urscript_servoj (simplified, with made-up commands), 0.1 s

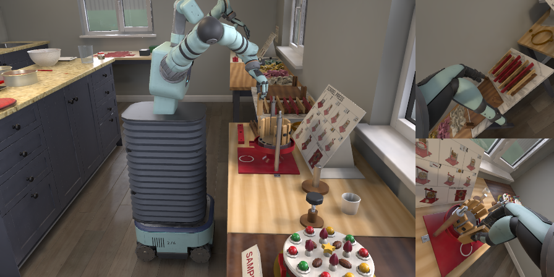R joints 135 76 -119 126 -131 109 -84, 451 -286 256, 0 0 -100, 46 -89 0, 5, tips 12 30 104, 18 47 105, 4 48 105. L joints -9 100 64 110 138 -116 66, 378 415 429, 0 0 -100, -100 0 0, 81, tips 13 10 103, 18 -89 104, 3 -90 105. Torso joints 202. Base. Camera 322 -1637 629, -7 92 -39, 100 6 -2
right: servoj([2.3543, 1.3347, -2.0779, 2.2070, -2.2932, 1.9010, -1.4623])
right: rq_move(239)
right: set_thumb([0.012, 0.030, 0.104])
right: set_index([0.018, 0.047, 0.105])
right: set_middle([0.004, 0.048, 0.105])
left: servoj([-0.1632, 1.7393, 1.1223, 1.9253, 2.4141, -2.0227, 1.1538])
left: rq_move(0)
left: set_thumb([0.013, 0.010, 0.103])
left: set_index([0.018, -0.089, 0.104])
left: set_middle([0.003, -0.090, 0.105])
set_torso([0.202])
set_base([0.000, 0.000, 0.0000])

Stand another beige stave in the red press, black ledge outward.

right: servoj([2.4041, 1.5032, -2.1155, 2.2764, -2.3554, 1.7821, -1.6851])
right: rq_move(255)
right: set_thumb([0.014, 0.044, 0.099])
right: set_index([0.017, 0.038, 0.102])
right: set_middle([0.004, 0.044, 0.103])
left: servoj([-0.1632, 1.7400, 1.1219, 1.9255, 2.4131, -2.0221, 1.1538])
set_base([0.000, 0.000, -0.0003])
